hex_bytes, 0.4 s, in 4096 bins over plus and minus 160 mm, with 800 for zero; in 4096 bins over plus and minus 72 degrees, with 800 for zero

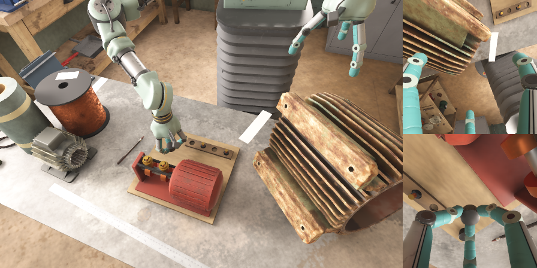R -143 694 488, 0 100 -1, -100 0 7, 25, tips 0 -21 146, 18 11 146, -17 10 146. L 285 350 507, 0 100 0, -99 0 16, 142, tips 0 82 147, 71 -41 147, -71 -41 147. Camera 768, -4 79 61, 100 5 0

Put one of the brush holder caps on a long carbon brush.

A4982646A7F97FD4C1EDE8008008008008008008008008007FC8007FE800800800000800800800800800800800800800
